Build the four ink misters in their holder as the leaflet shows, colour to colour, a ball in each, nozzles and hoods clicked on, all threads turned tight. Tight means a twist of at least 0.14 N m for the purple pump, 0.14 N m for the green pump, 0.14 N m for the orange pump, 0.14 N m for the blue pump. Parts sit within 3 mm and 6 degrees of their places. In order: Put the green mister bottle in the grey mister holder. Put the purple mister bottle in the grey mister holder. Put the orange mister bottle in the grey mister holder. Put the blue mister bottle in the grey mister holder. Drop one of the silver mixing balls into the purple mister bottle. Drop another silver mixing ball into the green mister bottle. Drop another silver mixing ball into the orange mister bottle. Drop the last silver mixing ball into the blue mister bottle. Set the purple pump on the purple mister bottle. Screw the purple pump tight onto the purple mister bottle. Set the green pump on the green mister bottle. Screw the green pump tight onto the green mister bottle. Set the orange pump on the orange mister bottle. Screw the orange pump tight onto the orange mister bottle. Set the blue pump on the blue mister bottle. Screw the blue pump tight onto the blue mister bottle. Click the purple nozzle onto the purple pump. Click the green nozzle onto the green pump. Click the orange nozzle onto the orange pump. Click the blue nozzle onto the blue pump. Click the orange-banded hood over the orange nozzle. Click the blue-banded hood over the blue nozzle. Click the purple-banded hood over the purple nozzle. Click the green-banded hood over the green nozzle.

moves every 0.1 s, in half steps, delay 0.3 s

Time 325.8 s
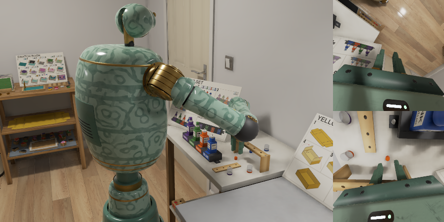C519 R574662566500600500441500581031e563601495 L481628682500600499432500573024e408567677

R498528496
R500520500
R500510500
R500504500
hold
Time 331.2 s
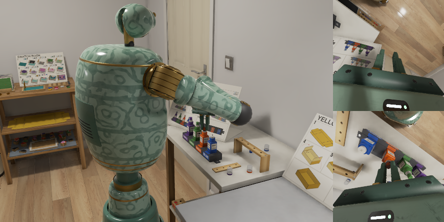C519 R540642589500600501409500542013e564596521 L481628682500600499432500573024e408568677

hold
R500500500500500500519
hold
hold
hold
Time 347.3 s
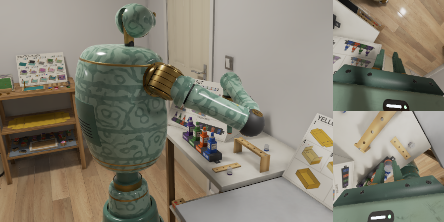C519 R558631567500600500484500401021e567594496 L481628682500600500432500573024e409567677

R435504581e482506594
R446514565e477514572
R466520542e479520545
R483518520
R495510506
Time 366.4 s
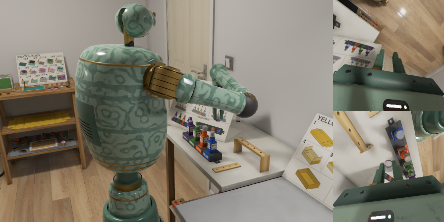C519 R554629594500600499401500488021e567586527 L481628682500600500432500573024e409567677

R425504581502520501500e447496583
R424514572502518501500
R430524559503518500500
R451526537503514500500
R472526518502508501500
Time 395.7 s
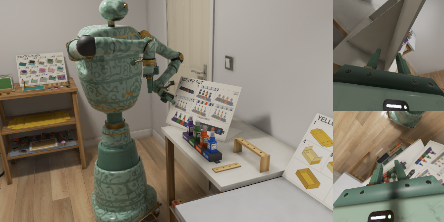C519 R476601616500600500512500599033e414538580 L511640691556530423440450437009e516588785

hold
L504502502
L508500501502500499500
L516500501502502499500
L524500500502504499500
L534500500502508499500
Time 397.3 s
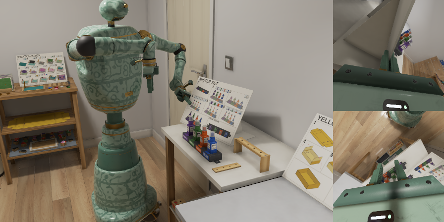C519 R476601616500600500512500599033e414538580 L538640688533530410426449456003e521573789

L557498493499510498500
L548498495499506498500
L541498495499506498500
L529498496499504498500
L520498498499502498500
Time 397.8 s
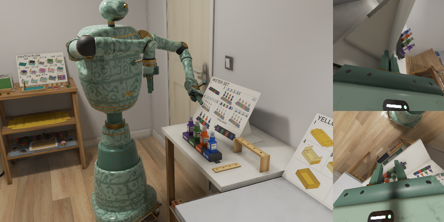C519 R476601616500600500512500599033e414538580 L552640686521530407421449466003e525571784

L512498499
hold
hold
hold
hold
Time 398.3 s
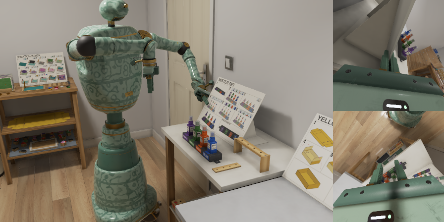C519 R476601616500600500512500599033e414538580 L557640685518530406420450469003e527571781

L500496500
L502496499
hold
hold
hold
L500498500499500498540
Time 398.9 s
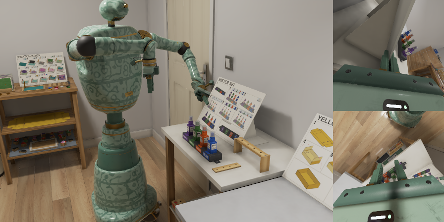C519 R476601616500600500512500599033e414538580 L558640685518530406420450468003e527571781

L498498501499500498540
L498498501499500498540
hold
hold
hold
L497496510
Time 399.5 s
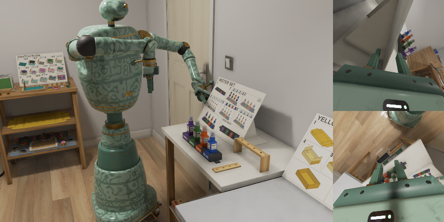C519 R476601616500600500512500599033e414538580 L558640685518529406419450469044e526571781

L495492524
L491486539
L489484550
L490484544
L492488533
L494494519
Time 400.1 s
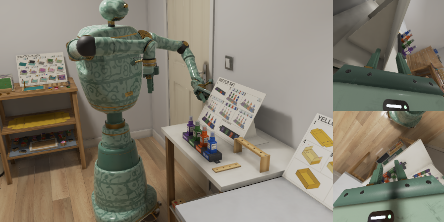C519 R476601616500600500512500599033e414538580 L557638691518530406419450468044e524568787

hold
L498498501
hold
hold
L495492524
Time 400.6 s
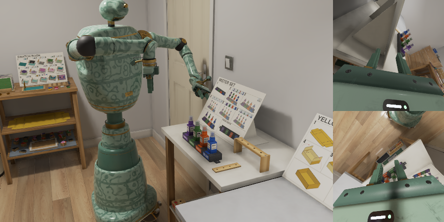C519 R476601616500600500512500599033e414538580 L555636697518529406419450469044e522566790

L491484546
L487480561
L486480562500500500500
L489484550
L491488536
L494494519
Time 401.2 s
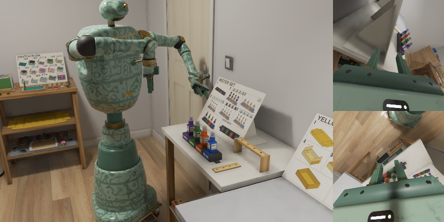C519 R476601616500600500512500599033e414538580 L553633707518530406419450468044e517560798

hold
hold
hold
hold
hold
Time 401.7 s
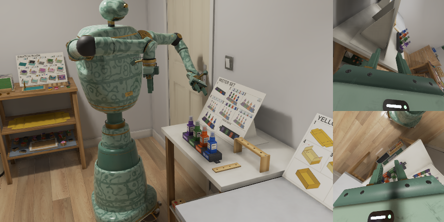C519 R476601616500600500512500599033e414538580 L552631713518530406419450468044e515558800

hold
hold
hold
hold
hold
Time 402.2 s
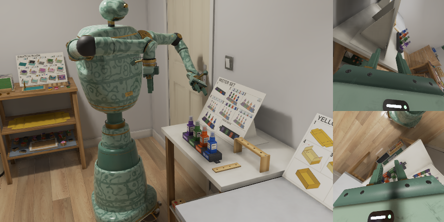C519 R476601616500600500512500599033e414538580 L552631713518530406419450468044e515558800

hold
hold
hold
hold
hold
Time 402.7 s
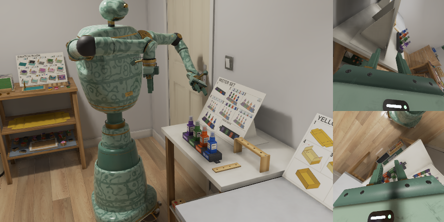C519 R476601616500600500512500599033e414538580 L552631713518530406419450468044e515558800

done
